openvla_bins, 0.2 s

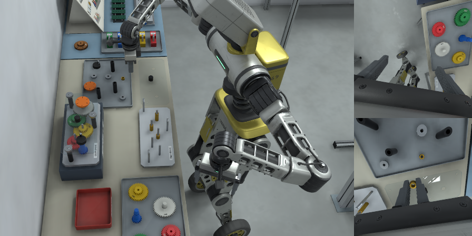R -202 -220 1896, -5 65 76, -10 -76 64, 15. L 122 211 1371, -5 65 76, -94 -28 18, 110. Base. Camera 2261, 5 -65 -76

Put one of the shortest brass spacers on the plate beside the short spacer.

138 146 98 128 128 128 0 128 128 128 128 128 128 255 128 128 128
